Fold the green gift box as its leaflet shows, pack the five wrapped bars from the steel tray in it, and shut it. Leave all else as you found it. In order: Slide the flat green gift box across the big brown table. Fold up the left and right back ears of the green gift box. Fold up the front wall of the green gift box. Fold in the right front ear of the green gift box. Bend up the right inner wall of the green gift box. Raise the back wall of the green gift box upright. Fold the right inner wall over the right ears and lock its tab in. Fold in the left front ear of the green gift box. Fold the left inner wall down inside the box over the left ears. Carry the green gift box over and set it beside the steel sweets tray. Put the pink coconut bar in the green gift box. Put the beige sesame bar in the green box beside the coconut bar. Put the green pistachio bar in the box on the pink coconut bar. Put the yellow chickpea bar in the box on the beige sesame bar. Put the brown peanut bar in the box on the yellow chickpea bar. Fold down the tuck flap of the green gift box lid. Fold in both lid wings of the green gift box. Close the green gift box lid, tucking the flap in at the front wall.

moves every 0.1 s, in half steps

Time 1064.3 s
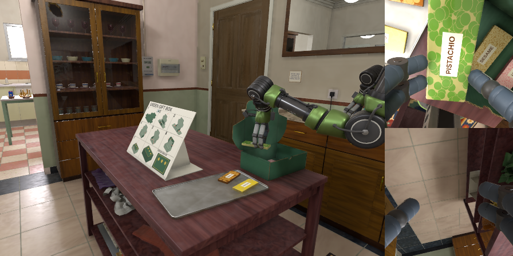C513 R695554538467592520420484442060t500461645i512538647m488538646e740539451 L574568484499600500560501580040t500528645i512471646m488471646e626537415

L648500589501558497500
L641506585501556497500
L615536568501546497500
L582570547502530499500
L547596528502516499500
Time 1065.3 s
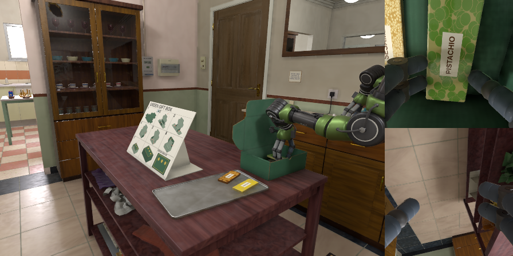C513 R695554538467592520420484442060t500461645i512538647m488538646e740539451 L604593502500600500586500551040t500528645i512471646m488471646e632537418

L502530499500500500500
hold
hold
hold
Lt500494499i500505499m500505499
Lt500498500i500502500m500502500
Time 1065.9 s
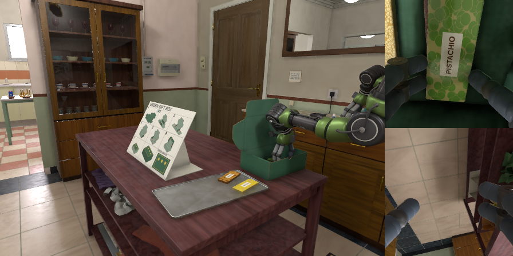C513 R695554538467592520420484442060t500461645i512538647m488538646e740539451 L604597502500600500586500551040t500528645i512471646m488471646e632537418

Lt500501500i500499500m500499500
Lt500502500i500498500m500498500
Lt500503500i500496500m500496500
Lt500504500i500495500m500495500
Lt500507500i500494500m500494500
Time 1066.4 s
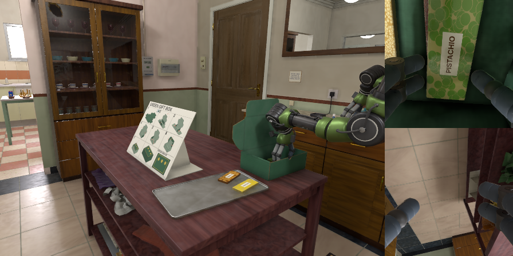C513 R695554538467592520420484442060t500461645i512538647m488538646e740539451 L604596502500600500586500551049t500533645i512466647m488466647e632537418

hold
hold
Lt500502500
L501498497
L498478496
L498454496
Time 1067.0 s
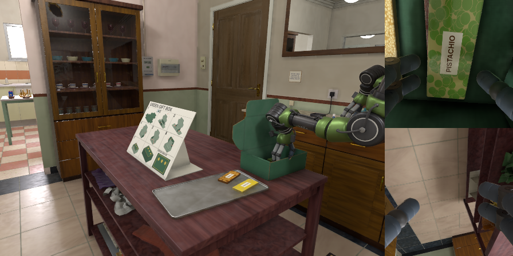C513 R695554538467592520420484442060t500461645i512538647m488538646e740539451 L604595502500600500586500551057t500538645i512463647m488463647e632537418

L495422493
L491398489
L482382484
L475382478500496500500
L456408469500476500500
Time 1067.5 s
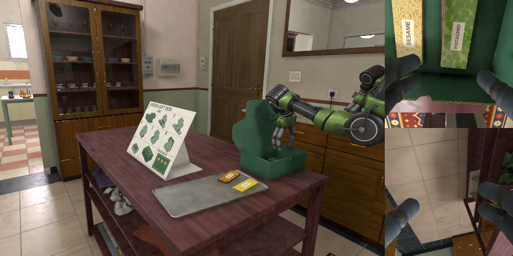C513 R695554538467592520420484442060t500461645i512538647m488538646e740539451 L601574500500600501586500551058t500538645i512463647m488463647e631537419

L436444458500454500500
L416478447497436499500
L406496440497428499500
L401504438500426500500
L399506439501424502500
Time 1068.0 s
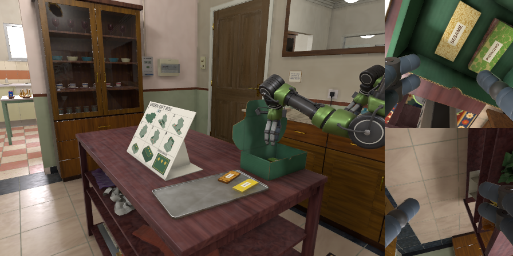C513 R695554538467592520420484442060t500461645i512538647m488538646e740539451 L584567489501600500556500583058t500538645i512463647m488463647e629538414

L399508439501424502500
L401508438499426503500
L405512437499426503500
L411516432498426501500
L423526422500424500500
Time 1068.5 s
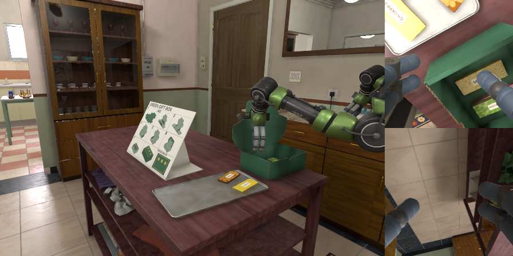C513 R695554538467592520420484442060t500461645i512538647m488538646e740539451 L562569476501600500504500600058t500538645i512463647m488463647e629538410

L434532413501424502500
L444540407499424503500
L448542405499426503500
L450546404498426501500
L451544408499430503500
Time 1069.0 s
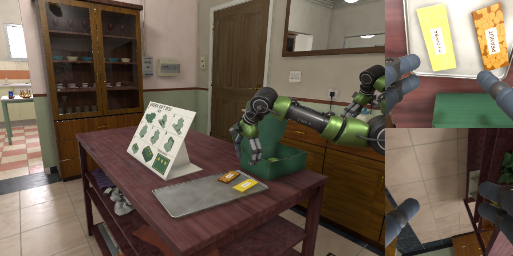C513 R695554538467592520420484442060t500461645i512538647m488538646e740539451 L550576459501600501454500589058t500538645i512463647m488463647e633539404

L467532434498450501500
hold
hold
hold
hold
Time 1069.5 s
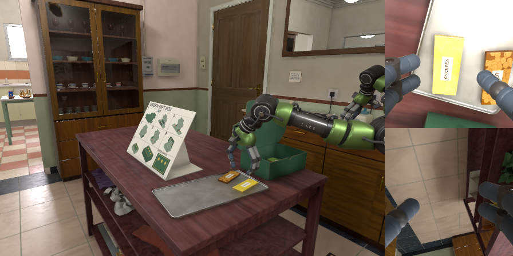C513 R695554538467592520420484442060t500461645i512538647m488538646e740539451 L544581449501600500432500573058t500538645i512463647m488463647e635539403

hold
hold
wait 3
L520526515
L538550532
L549568542
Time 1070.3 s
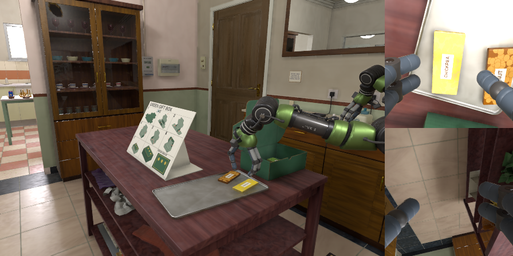C513 R695554538467592520420484442060t500461645i512538647m488538646e740539451 L547584451501600500432500573058t500538645i512463647m488463647e637539403

L545570539501498502500
L534560529
L522552516
L509542507
L504536500
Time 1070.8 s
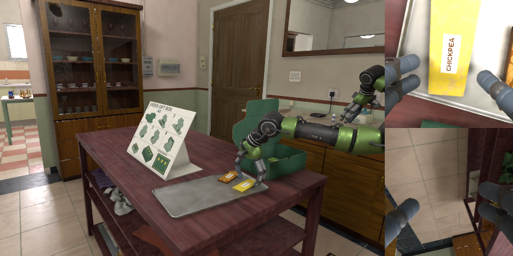C513 R695554538467592520420484442060t500461645i512538647m488538646e740539451 L553597457500600500431500573058t500538645i512463647m488463647e640540401

L502524499
hold
hold
hold
Lt500495500i500505500m500505500
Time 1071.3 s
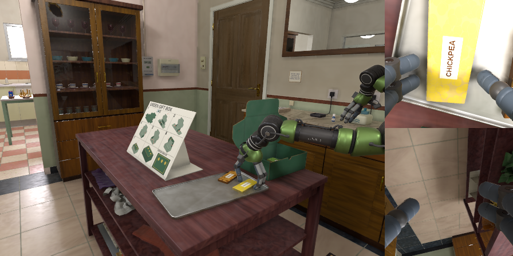C513 R695554538467592520420484442060t500461645i512538647m488538646e740539451 L553599457500600500431500573058t500538645i512463646m488463646e640539401

hold
Lt500495500
Lt500495500i500505500m500505500
Lt500495500i500505500m500505500
Lt500495500i500505500m500505500
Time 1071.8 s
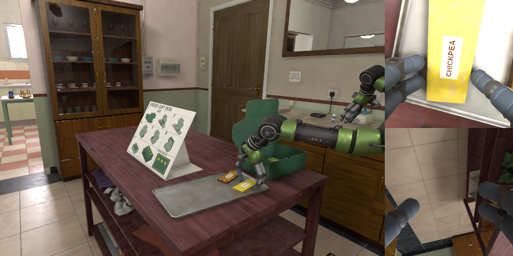C513 R695554538467592520420484442060t500461645i512538647m488538646e740539451 L554599457500600500431500573047t500531645i512467646m488467646e640540401

Lt500495500i500505500m500505500
Lt500495500i500505500m500505500
Lt500501500i500501500m500500501
Lt500497499i500502499m500502499
Lt500494498i500504499m500505499
Lt500490498i500506499m500506499
Lt500491498
Li500507499m500507499
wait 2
L502480499
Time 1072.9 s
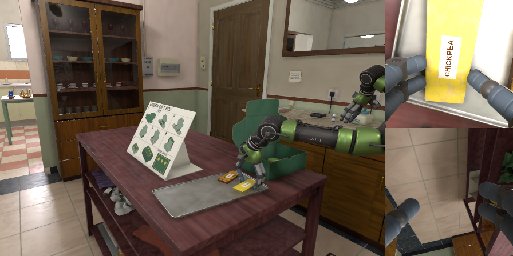C513 R695554538467592520420484442060t500461645i512538647m488538646e740539451 L553599457500600500431500573040t500527645i512470646m488470646e640540401

L503454501500504500500
L504428514500518500500
L509418526500534500500
L511420541500552500500
L515426550500566500500
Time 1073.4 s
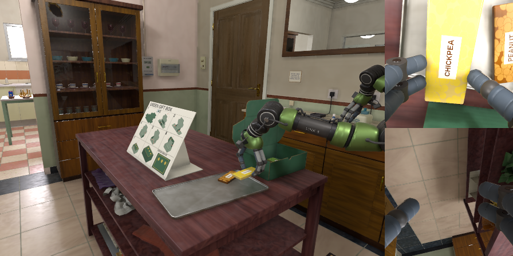C513 R695554538467592521420484442060t500461645i512538647m488538646e740539451 L555586461500600500444500583040t500527645i512470646m488470646e638539402

L516430556500572500500
L519434559500574500500
L523438558502574499500
L531448556502576499500
L545460553502576499500
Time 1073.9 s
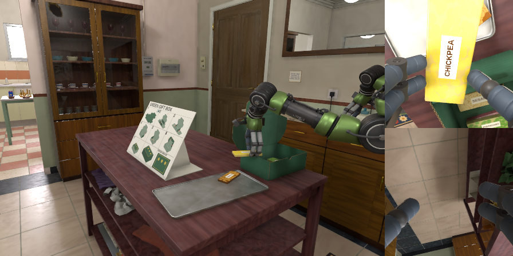C513 R695554538467592520420484442060t500461645i512538647m488538646e740539451 L559572474499600500496500600040t500527645i512470646m488470646e629538409

L557474551499574498500
L567486549499574498500
L574492549499574498500
L578496549502574499500
L579498546502574499500
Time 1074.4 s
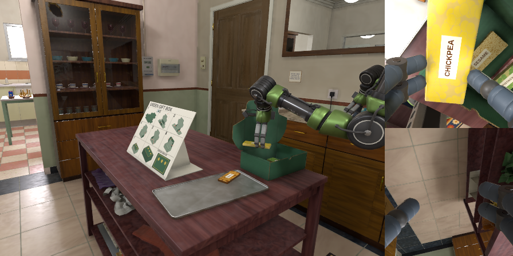C513 R695554538467592520420484442060t500461645i512538647m488538646e740539451 L571568484500600500545500589040t500527645i512470646m488470646e626537414

L576502545502574499500
L570510541500572500500
L556536534499556498500
L540568522499538498500
L519594509499520498500
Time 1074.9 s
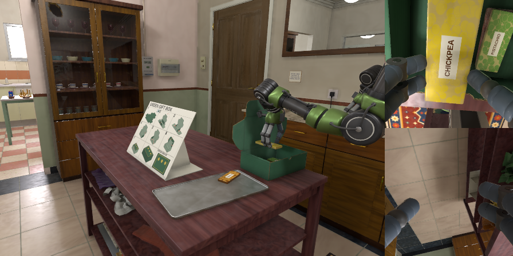C513 R695554538467592520420484442060t500461645i512538647m488538646e740539451 L587573493500600500584500555040t500527645i512470646m488470646e626536419

L504604500
L498598496
L498586494
L498568496
L498550496
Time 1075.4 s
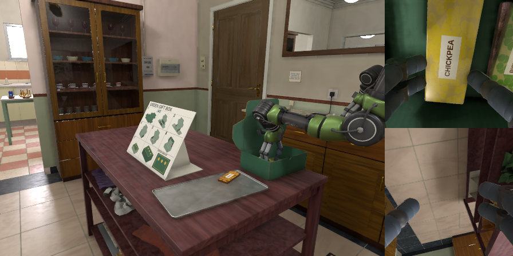C513 R695554538467592520420484442060t500461645i512538647m488538646e740539451 L587593493500600499586500552040t500527645i512470646m488470646e627537418

L499530498
hold
hold
hold
Lt500494499i500505499m500505499
Lt500498500i500502500m500502500
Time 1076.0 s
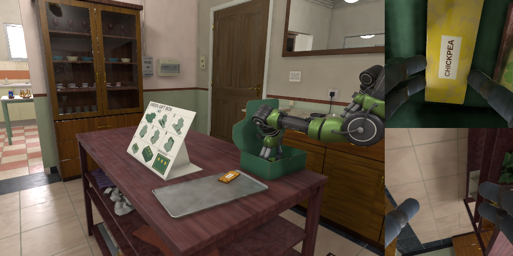C513 R695554538467592520420484442060t500461645i512538647m488538646e740539451 L587597493500600500586500552041t500528645i512470646m488470646e627537418

Lt500501500i500499500m500499500
Lt500502500i500498500m500498500
Lt500503500i500496500m500496500
Lt500504500i500496500m500495500
Lt500508500i500495500m500495500
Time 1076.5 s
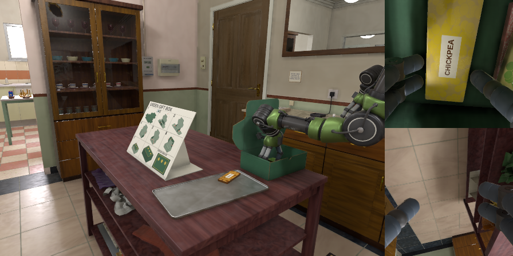C513 R695554538467592520420484442060t500461645i512538647m488538646e740539451 L587596493500600500586500552047t500531645i512467647m488466646e627537418

hold
hold
hold
L502498499t500501500
L502478499t500501500
L504454500
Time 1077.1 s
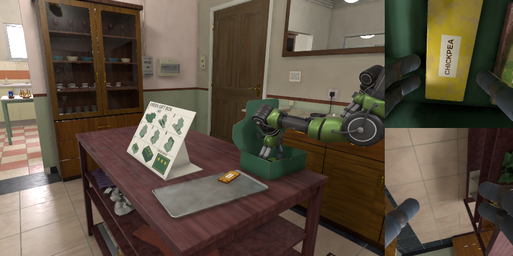C513 R695554538467592520420484442060t500461645i512538647m488538646e740539451 L587596493500600500586500552057t500538645i512463646m488463646e627537418

L508424503
L512400503
L512384502503498501500
L507382497503494501500
L487408484500476500500
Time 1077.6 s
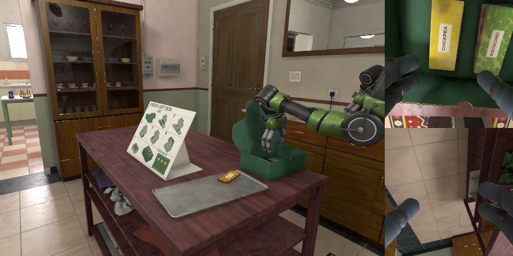C513 R695554538467592520420484442060t500461645i512538647m488538646e740539451 L588577494500600501585500552058t500538645i512463646m488463646e627537418

L461442471497454499500
L437476460497436499500
L425496452499428498500
L419504450500426500500
L419508448500426500500
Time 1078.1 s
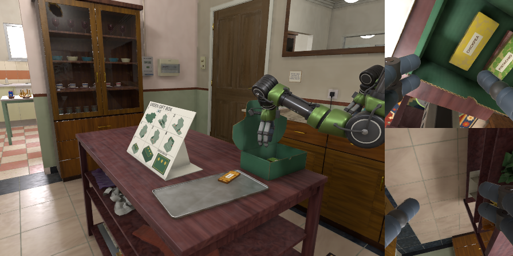C513 R695554538467592520420484442060t500461645i512538647m488538646e740539451 L576567486501600500555500584058t500538645i512463646m488463646e627537415

L419510448500426500500
L419510450501426502500
L419514454501426502500
L417520460499428503500
L417528464498428501500
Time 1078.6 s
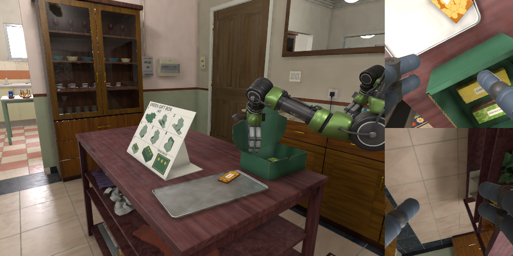C513 R695554538467592520420484442060t500461645i512538647m488538646e740539451 L560569477501600500508500600058t500538645i512463646m488463646e626538411

L417534469499426503500
L416538473499426503500
L417540475501426502500
L417540475501426502500
L422538475501430502500
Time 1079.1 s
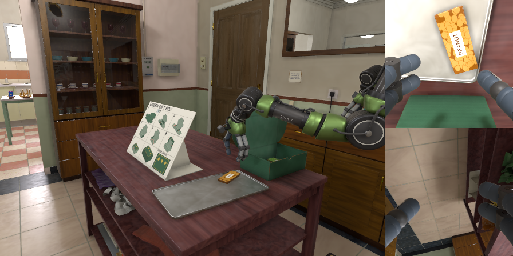C513 R695554538467592520420484442060t500461645i512538647m488538646e740539451 L541577471501600500454500589058t500538645i512463646m488463646e622537412

L444526483499452503500
hold
hold
hold
hold
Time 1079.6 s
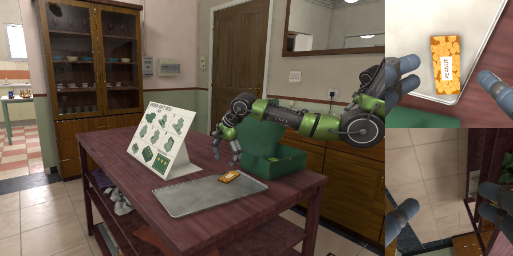C513 R695554538467592520420484442060t500461645i512538647m488538646e740539451 L532581468500600500433500574058t500538645i512463646m488463646e619536413

hold
L517538508
L530574518
L534590518
L525578513
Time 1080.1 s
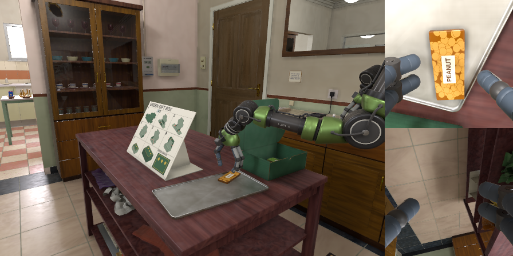C513 R695554538467592520420484442060t500461645i512538647m488538646e740539451 L535588470500600500433500574058t500538645i512463646m488463646e622536413

L516562506
L507548501
L503532501
hold
hold
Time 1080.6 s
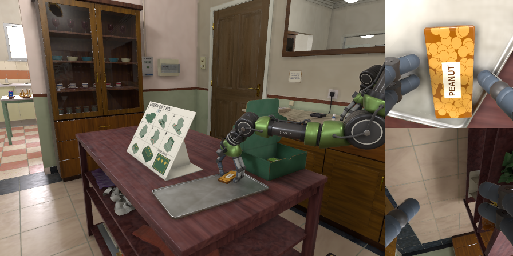C513 R695554538467592521420484442060t500461645i512538647m488538646e740539451 L537599471500600500433500574059t500538645i512462646m488462646e622537413

hold
hold
Lt500495500i500505500m500505500
hold
hold
Lt500495500i500505500m500505500
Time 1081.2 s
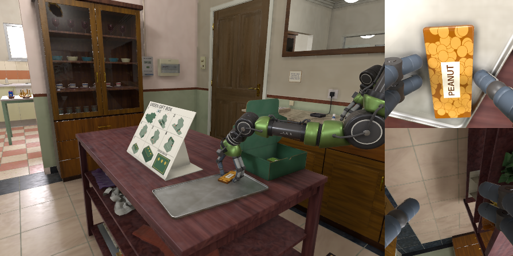C513 R695554538467592520420484442060t500461645i512538647m488538646e740539451 L537599472500600500433500574052t500534645i512465646m488465646e622537413

Lt500495500i500505500m500505500
Lt500495500
Lt500495500i500505500m500505500
Lt500495500i500505500m500505500
Lt500501500i500500501
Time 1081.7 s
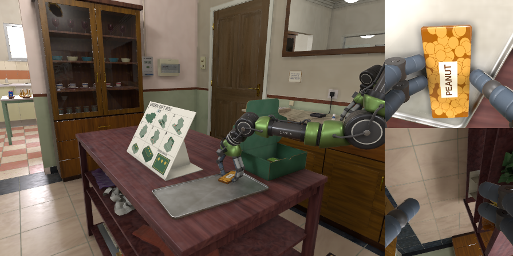C513 R695554538467592520420484442060t500461645i512538647m488538646e740539451 L537599472500600500433500574043t500530646i512469647m488471646e622537413

Lt500501500m500504500
Lt500497499i500502500m500501500
Lt500492498i500504499m500502499
Lt500489498i500506499m500504499
Li500507499m500505499
Lm500506499
hold
Lt500492498
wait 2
L503480497
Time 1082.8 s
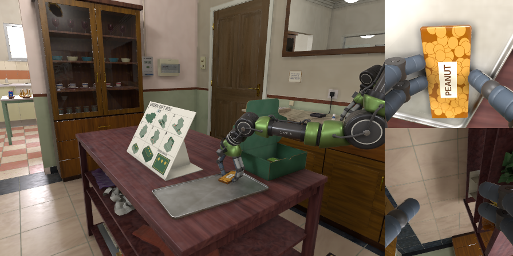C513 R695554538467592520420484442060t500461645i512538647m488538646e740539451 L537599472500600500433500574041t500528645i512469646m488472646e622537413

L506454498500504500500
L516428502501516502500
L532420504502534504500
L549422507502550504500
L560428509501564506500
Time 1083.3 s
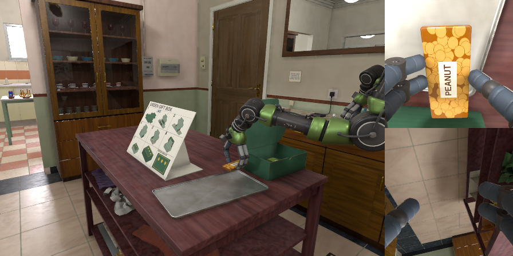C513 R695554538467592520420484442060t500461645i512538647m488538646e740539451 L543585472498600501449498586041t500528645i512469646m488472646e625537411

L566434511501570506500
L568438512501572506500
L567442514502572506500
L568446521502572506500
L569458529501574506500
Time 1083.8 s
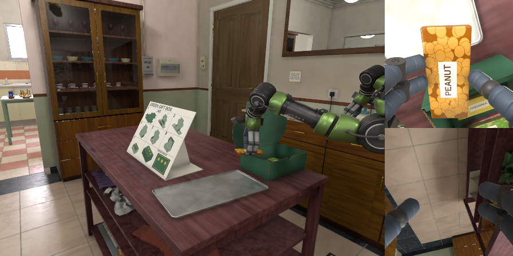C513 R695554538467592520420484442060t500461645i512538647m488538646e740539451 L557572476493600504501496600041t500528645i512469647m488472646e630538409

L571470537501574506500
L572484545501574506500
L573490553502572506500
L573496558502572506500
L573498558502572506500
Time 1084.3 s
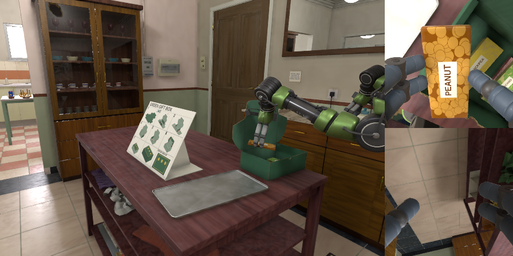C513 R695554538467592520420484442060t500461645i512538647m488538646e740539451 L572568486491599509553497585041t500528645i512469647m488472646e630538411

L570500555501572506500
L566506552501570506500
L556526543500558504500
L543554534502544504500
L523580518501526502500
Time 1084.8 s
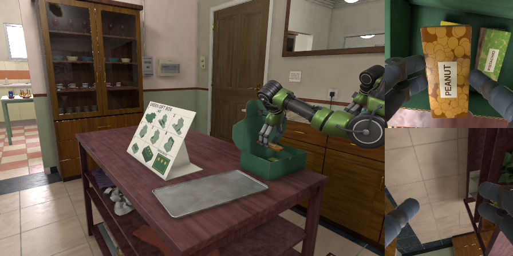C513 R695554538467592520420484442060t500461645i512538647m488538646e740539451 L585574497491599513584500554041t500528645i512469647m488472646e629537415

L507594506
L498592496
L498582494
L498566494
L498550496
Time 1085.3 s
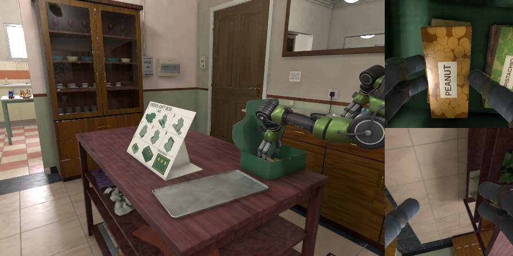C513 R695554538467592520420484442060t500461645i512538647m488538646e740539451 L585591497492599513586500551041t500528645i512469647m488472646e630538414

L499530498
hold
hold
hold
Lt500495499i500506499m500505499
Lt500498500i500502500m500502500
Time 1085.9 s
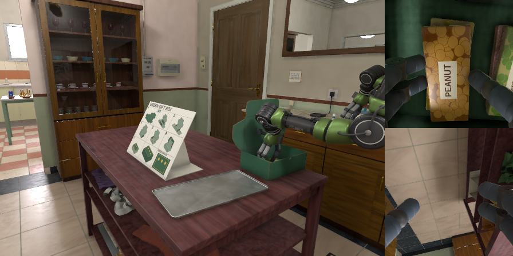C513 R695554538467592520420484442060t500461645i512538647m488538646e740539451 L584594497492599513586500552041t500528645i512469647m488472646e630538414

Lt500501500i500499500m500499500
Lt500502500i500498500m500498500
Lt500503500i500496500m500496500
Lt500504500i500495500m500495500
Lt500506500i500497500m500495500
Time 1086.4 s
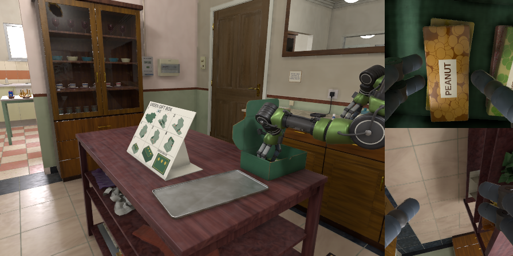C513 R695554538467592520420484442060t500461645i512538647m488538646e740539451 L584594497492599513586500552048t500532645i512465647m488468646e630538414

Lm500496500
hold
hold
L501498497t500501500
L504482498
L504460498
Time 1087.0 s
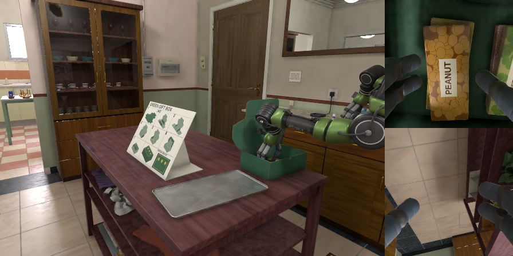C513 R695554538467592520420484442060t500461645i512538647m488538646e740539451 L584593496492599513586500552055t500537645i512464647m488465646e630538414

L507432501
L512412503
L517396504
L519392498
L516404471
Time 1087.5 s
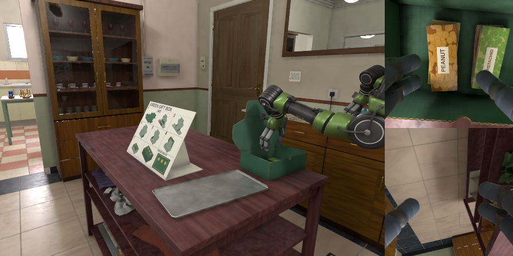C513 R695554538467592520420484442060t500461645i512538647m488538646e740539451 L587574497492599513586500552055t500537645i512464647m488465646e630538415

L512424447
L506454449
hold
hold
L501502497
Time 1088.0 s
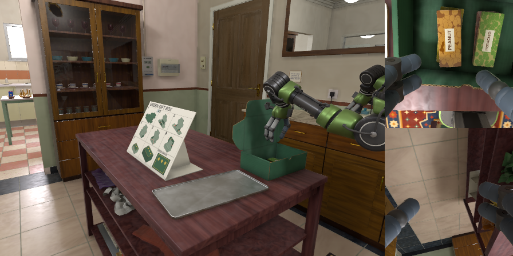C513 R695554538467592521420484442060t500461645i512538647m488538646e740539451 L588564490492599514586500552055t500537645i512464647m488465646e631538412

hold
hold
B500503500
B499514499
B497528498
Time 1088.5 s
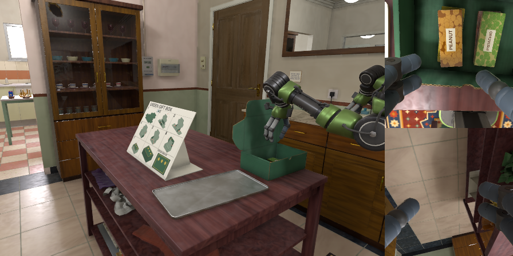C513 R694555538466592520420484442060t500461645i512538647m488538646e739539450 L588564490492599513586500552055t500537645i512464647m488465646e630538411

B496542498
B495552498
B494558497
B494558496
B495555497
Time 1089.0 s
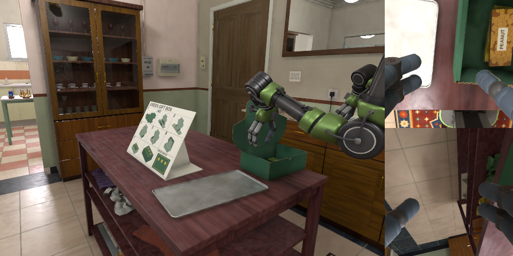C513 R672554520467592521419484443060t500461645i512538647m488538646e718539433 L565564473492599513586500551055t500537645i512464647m488465646e608538395

B496547497
B497536498
B498523499
hold
hold
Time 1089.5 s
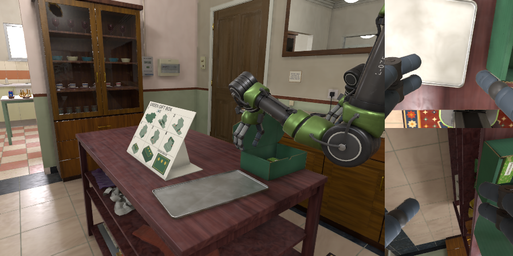C513 R659554510467592521419484444060t500461645i512538647m488538646e704539422 L552564463492599514587500550055t500537645i512464647m488465646e595538386

hold
hold
hold
hold
hold
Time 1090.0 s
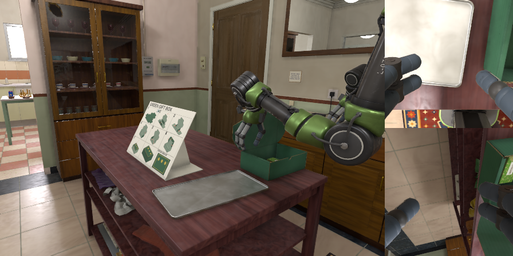C513 R661554511467592521419484444060t500461645i512538647m488538646e705539423 L553564464492599513587500550055t500537645i512464647m488465646e595538386

hold
hold
R496504500t500501500i500499500m500499500 L505498502501502502500
R458514503t500509500i500491500m500491500 L511488510508516509500
R413526505498498501500t500512500i500488500m500488500 L517474519519530518500
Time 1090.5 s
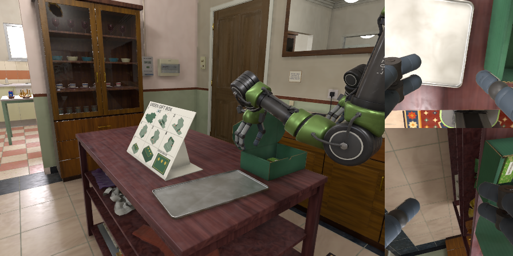C513 R658555511467592521419484444057t500462645i512537647m488536647e704539424 L553563465491598515588501548055t500537645i512464647m488465646e595538386

R381534508t500504500i500497500m500497500 L520466526526542524500
R369536509497498503500t500513497i500490498m500490498 L522462530529544527500
R371540508497498503500t500502500i500497499m500498500 L522462532530546528500
R381544506t500512497i500489497m500490498 L524460531531544530500
R403554503499498503500t500498502i500500501m500500501 L526462530531544530500
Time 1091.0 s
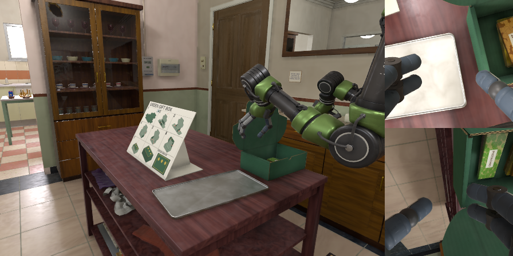C513 R632563513466592519420482443034t500475644i512525646m488525646e695539436 L558555472481590539597512519055t500537645i512464647m488465646e598539383

R428564499499498503500t500506499i500495499m500495499 L526462530531544530500
R453570497t500495501i500503501m500503501 L524462529530544528500
R468570496499498503500t500497501 L522462530530546528500
R481566497i500503501 L522462532531546530500
R490564498 L522462532529546531500
